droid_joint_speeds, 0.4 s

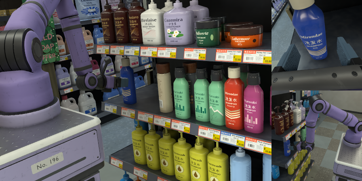R joints -40 59 -10 124 32 -74 9, 792 159 897, 97 0 -24, 0 -100 0, 83. Camera -149 -972 1251, 65 71 -27, 71 -69 -10

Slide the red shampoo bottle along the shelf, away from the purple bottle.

[0.20, 0.02, -0.17, 0.35, -0.31, -0.40, 0.29, 0.17]
